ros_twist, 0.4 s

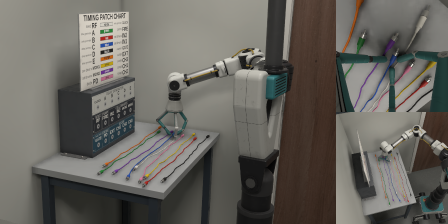R 590 -457 -18, 0 0 -100, -99 -17 0, 26, tips 0 -20 168, 17 10 167, -17 10 167. Base. Camera -414 1269 656, 50 -83 -26, -85 -52 2

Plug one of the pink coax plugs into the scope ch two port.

twist: {linear: {x: -0.008, y: -0.004, z: 0.070}, angular: {x: 0.00, y: 0.00, z: -0.43}}
gripper: {position: 0.019}
thumb: {thumb_x: 0.000, thumb_y: 0.009, thumb_z: -0.002}
index: {index_x: -0.006, index_y: -0.006, index_z: -0.002}
middle: {middle_x: 0.004, middle_y: -0.003, middle_z: -0.003}
cmd_vel: {linear: {x: 0.000, y: 0.000}, angular: {z: 0.000}}
